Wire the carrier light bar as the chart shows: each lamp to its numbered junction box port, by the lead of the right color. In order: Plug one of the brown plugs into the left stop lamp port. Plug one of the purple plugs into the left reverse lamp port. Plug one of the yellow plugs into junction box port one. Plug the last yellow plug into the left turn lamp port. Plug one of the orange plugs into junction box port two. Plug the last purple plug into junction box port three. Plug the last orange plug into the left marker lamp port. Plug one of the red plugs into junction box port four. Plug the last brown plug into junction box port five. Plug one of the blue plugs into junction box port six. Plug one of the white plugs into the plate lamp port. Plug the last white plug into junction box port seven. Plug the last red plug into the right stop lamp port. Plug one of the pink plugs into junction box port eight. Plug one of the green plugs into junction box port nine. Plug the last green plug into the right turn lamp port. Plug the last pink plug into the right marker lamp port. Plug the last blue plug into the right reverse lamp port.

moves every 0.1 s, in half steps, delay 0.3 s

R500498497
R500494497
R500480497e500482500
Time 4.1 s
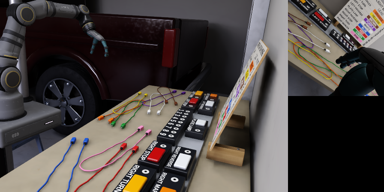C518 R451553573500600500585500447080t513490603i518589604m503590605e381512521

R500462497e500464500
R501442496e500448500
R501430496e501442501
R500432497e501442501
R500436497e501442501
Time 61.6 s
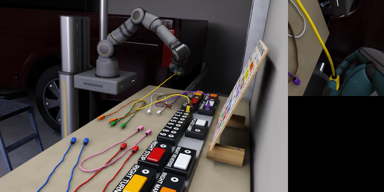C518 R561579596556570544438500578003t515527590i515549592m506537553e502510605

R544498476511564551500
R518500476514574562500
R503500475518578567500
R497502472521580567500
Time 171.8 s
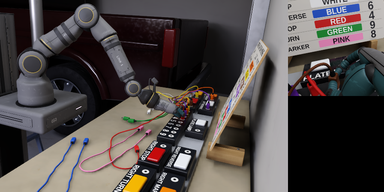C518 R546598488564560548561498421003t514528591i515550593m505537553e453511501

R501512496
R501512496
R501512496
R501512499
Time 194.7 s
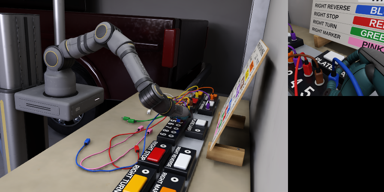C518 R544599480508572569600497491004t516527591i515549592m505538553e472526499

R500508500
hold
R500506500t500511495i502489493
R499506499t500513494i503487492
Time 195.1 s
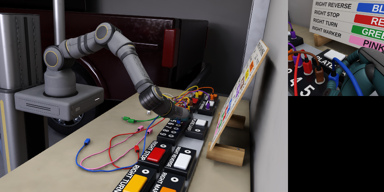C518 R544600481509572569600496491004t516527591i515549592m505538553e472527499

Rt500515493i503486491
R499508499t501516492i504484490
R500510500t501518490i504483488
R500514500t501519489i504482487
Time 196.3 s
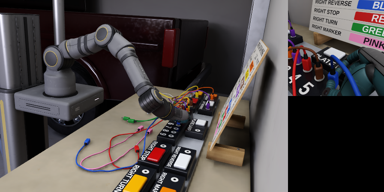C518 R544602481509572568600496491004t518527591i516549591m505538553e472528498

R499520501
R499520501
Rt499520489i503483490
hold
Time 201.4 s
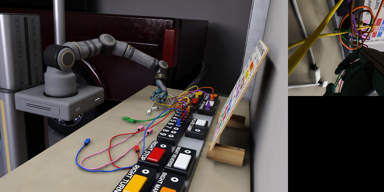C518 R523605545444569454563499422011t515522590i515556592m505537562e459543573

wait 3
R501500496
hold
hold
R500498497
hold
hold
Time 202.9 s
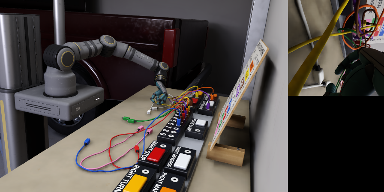C518 R523607545442569456560500420011t515522590i515556592m505537562e461545572

hold
R500502500500500500500
hold
hold
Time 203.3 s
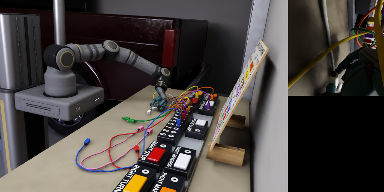C518 R523614545440568458557500418011t515522590i515556592m505537562e463550570

R500500497
Rt500503500i500497500
Rt500505500i500495500
hold
Ri501495500
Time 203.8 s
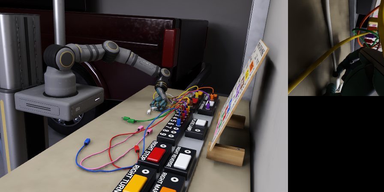C518 R523614545440568458557500418011t514522590i515556592m505537562e464550569

Ri500495500
Rt501500500i501495500
Rt500504498i501494497m500500499
Rt501511494i502488492m500500497
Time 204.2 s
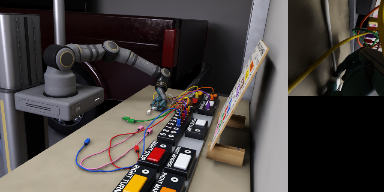C518 R523614545440568458557500418005t514527590i515552592m505537562e464550569

Rt502517490i504484488
Rm500500497
Rt502518490i504482488m500500497
hold
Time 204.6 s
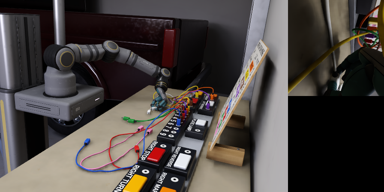C518 R523614545440568458557500418003t515527590i515550592m505537560e464550569

Rm500500497
hold
hold
R499478499m500500498
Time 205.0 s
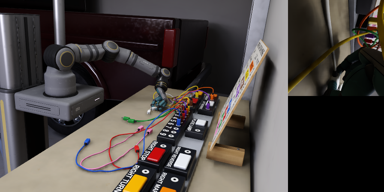C518 R523614545440568458557500418003t515527590i515550592m505537557e464550569

R500452497500498500500
R501416490500492500500t502516491i504483489m500500498
R503392477500482500500t501512494i502487492m500501498e459424521
R504390453500466500500t501508496i502491495e443410525
R507398428501454499500e432402522
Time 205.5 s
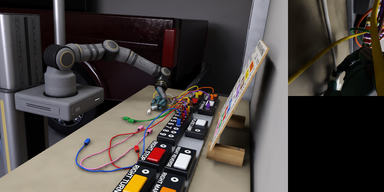C518 R523612545440568458557500418003t515527590i515550592m505537554e463549570

R510412397501444499500t501509496i500490494
R516424371501440499500t501511495i501488493
R523436350500440500500t501513493i501487491
R528446337500442500500t502515492i503485490
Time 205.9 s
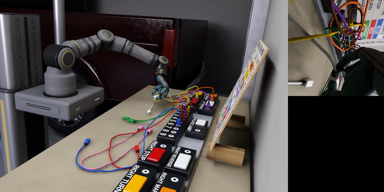C518 R524596539446568450568500427003t515527590i517549592m505538552e456536573

R536456329500446500500t502517491i503484489
R540462325501448499500t502518489i502482487
R549468322501456499500
R553474321501466499500i503482487
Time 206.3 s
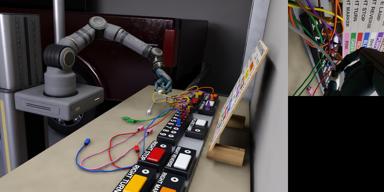C518 R527585518464569437587500451003t515527590i517549592m505538552e449521571

R562480321500478497500
R569484328503490494500
R569486348513504479500
R561490377527518462500
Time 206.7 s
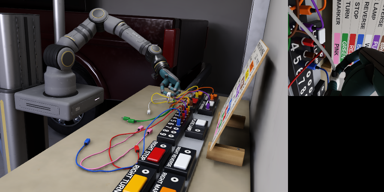C518 R534580491480570431596501474003t514528590i516549592m505538552e454513560

R546492424541532442500
R530496462551540432500
R520500492560544427500
R514504506563546427500
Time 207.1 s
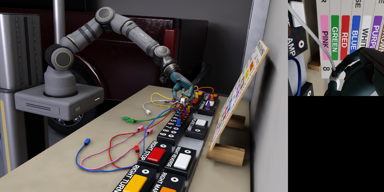C518 R544578467486574434597495475003t514528590i516549592m505538552e465512543

R511508511564548428500
R511514514567548431500t503516491i503483489
R510520516567546434500t503514492i503485490
R510524516567544437500t503510495i502489493
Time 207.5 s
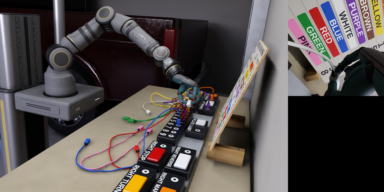C518 R549578464506591459582472450003t514528590i516549592m505538552e466511538

R510528513562540441500t502508496i502491494
R508532511557536449500
R507534510551532458500
R506536509545528463500
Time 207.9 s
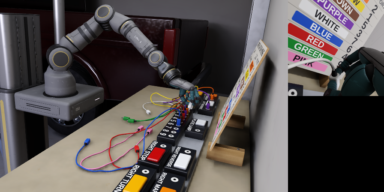C518 R552581468534593487554470421003t515527590i516549592m505538552e465510535

R504542507541526468500
R503548506538524470500
R503556506533518476500
R501558504524514482500
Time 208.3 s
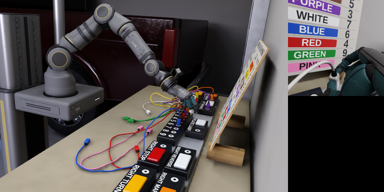C518 R554586470556583504532483407004t516527590i516549592m505538552e465509530

R501544501516508490500
R501526501509504494500
R500510500
hold
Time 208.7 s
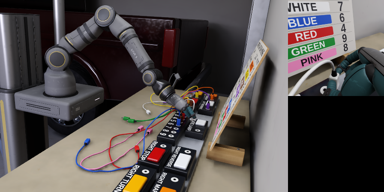C518 R555594471568572511519497402004t516527590i516549592m505538552e467511524

hold
hold
hold
hold
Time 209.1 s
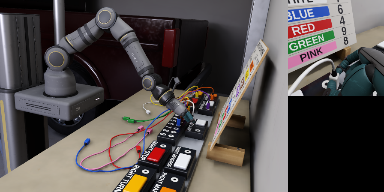C518 R555597472570570513518500402004t516527590i516549592m505538552e469512522

hold
R518500493499500499500
R533502487496500499500
R540508486494500497500
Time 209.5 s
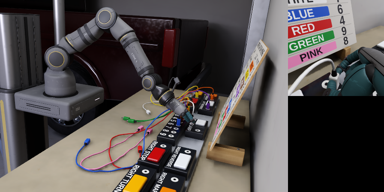C518 R555597472570570513518500402004t516527590i516549592m505538552e469512522

R533516490494500497500
R520516494494500497500
R510512496
R504510496
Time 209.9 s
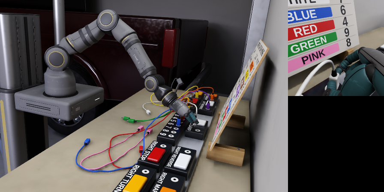C518 R559598470571570512518498402004t516527590i516549592m505538552e471515523

R500512497
hold
R499508499
R501508499t500511495i502490495
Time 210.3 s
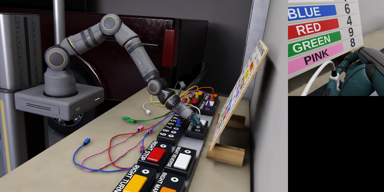C518 R561600470571569510518496402004t516527590i516549592m505538552e473518523

Rt500513494i502489494
R501506499t500515493i502487492
R500506497t500516491i500485490
R500508494t501518490i500484488
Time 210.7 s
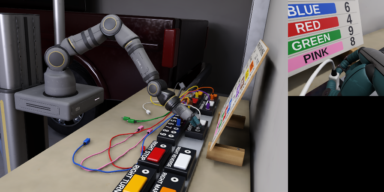C518 R561601470571569510518496402004t517527590i516549591m505538552e473519523

R500512497t502519489i503483488
R499514499
R499516499t501519489
R499518499
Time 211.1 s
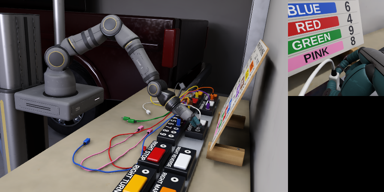C518 R562601470572569510518496402004t516527590i516549592m505538552e474519523

R500520500
R500522500
R500524500
R500528500
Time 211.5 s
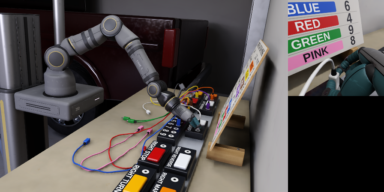C518 R562602469572569510518495402004t517527590i515549592m505538552e474520523

R500528500
R500524500
R500526500
hold
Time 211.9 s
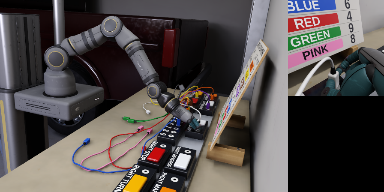C518 R561603469572569510518495402004t518527590i515549591m505538552e474521522

hold
hold
hold
hold
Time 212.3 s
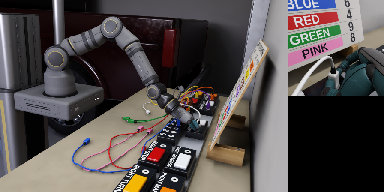C518 R561604470572568510518495402004t519527590i515548591m505538552e475521522

hold
Re500504480
Re497500463
Re493496450
R501518499t499514493i503487493e492494449
R501508499t499505498i501495498e492492460
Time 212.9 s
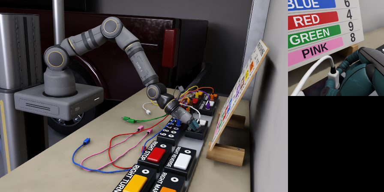C518 R561604470572569510518495402004t519527590i515548591m505538552e475521522

R501496499t500499500i500501500
R500492500t499499500
R500490500t499498500i499503500
Rt500497500i500503500
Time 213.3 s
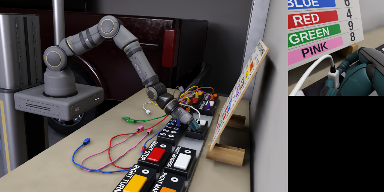C518 R561604469572569510518495402004t520526590i515548591m505538552e473519515

R497492497t499495501i499506500m500500502
R484488496t497497500m500499505
R465478493t496500500
R434460490m500500505
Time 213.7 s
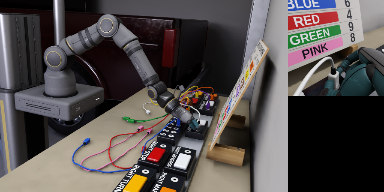C518 R561603470571569510518496402008t519524590i515551591m505538552e472518514

R411440487t498501500m500500505
R402416484
R408396487t499500500m500499503
R426376494497496503500
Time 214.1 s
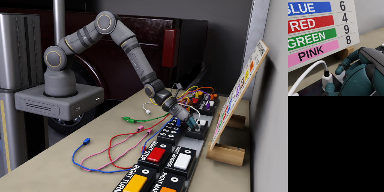C518 R557601469571569510518496402012t516522590i514556591m505537557e469514513

R443366503491490508500m500500501
R459386527474476520500
R467416549459460532500
R470450575445448541500
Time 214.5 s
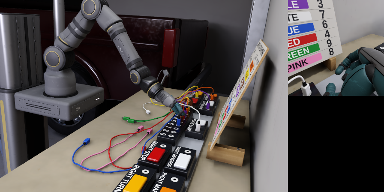C518 R543586467571569510518495402011t515522590i514556591m505536562e455500513

R468474590438440545500
R464490603433438546500
R461502612430436546500
R460510619429436545500
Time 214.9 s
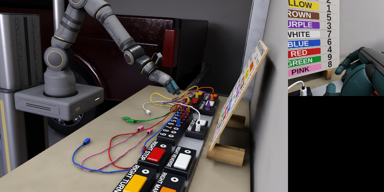C518 R537571473560580507535482408011t515522590i514556591m505537562e442492520

R460518621429436545500
R458526623429436545500
R457534624428436544500
R457542621428436544500
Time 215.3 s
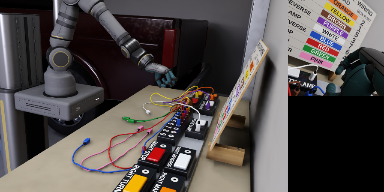C518 R531571490538592492569466436011t515522590i514556591m505537562e433489525

R458548617429438539500
R463554604435442536500
R468560590440448531500
R474562576449454528500
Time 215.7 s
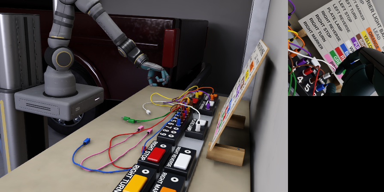C518 R524575508523592467592468476011t515522590i514556591m505537562e429488526

R478568564453460524500
R481582552462466521500
R486596542469472517500
R490600530480482511500
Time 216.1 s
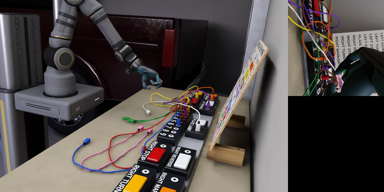C518 R519584523520580444598485513011t515522590i514556591m505537562e433490533

R493592518489490506500
R496566507
hold
hold
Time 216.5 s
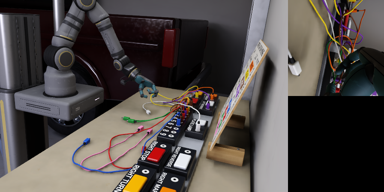C518 R516597530522570433595499530011t515522590i514556591m505537562e441495544

hold
hold
hold
R497520500501498501500
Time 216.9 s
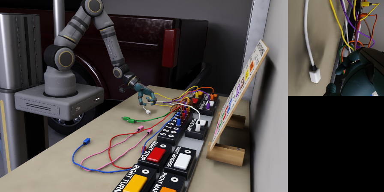C518 R516605532523569432595500532011t515522590i514556591m505537562e446500549

R494538500501496501500
R496552501
R497550500
R499534499
hold
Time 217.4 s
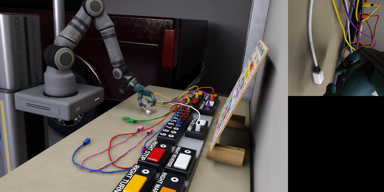C518 R516607532523570432595500533011t515522590i514556591m505537562e448501550

R500506497
hold
hold
hold
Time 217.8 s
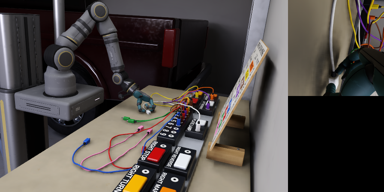C518 R515614532524570432594500534011t515522590i514556591m505537562e451506553

Rt500505500i501495500
hold
hold
Ri500495500
Rt500500501
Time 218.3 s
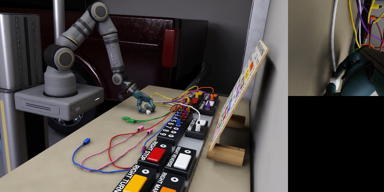C518 R515614532524570432594500534008t515524590i515554591m505537562e452506553

Rt500503497i501494497m500500499
Rt501511494i502489493m500500497
Rt502517489i503485489
Rt502516491m500500497
Rt503519490i504483489m500500497
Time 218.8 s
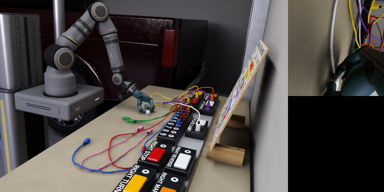C518 R515614532524570432594500534004t514526591i515550592m505537562e452506553

Rt502518490
Rm500500497
hold
hold
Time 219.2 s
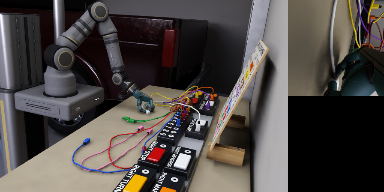C518 R515614532524570432594500534003t515527590i516549591m506537558e452506553

R500478497m500500498
R500452494
R501414484500504500500
R502390467500508500500m500501498
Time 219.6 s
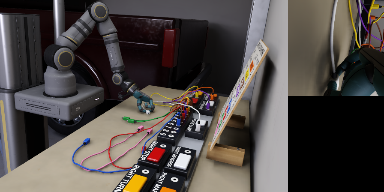C518 R515614532524570432594500534003t515527590i515549592m506537555e452506553

R505382439500514500500
R506388410500518500500
R512404381500520500500
R516420360500522500500
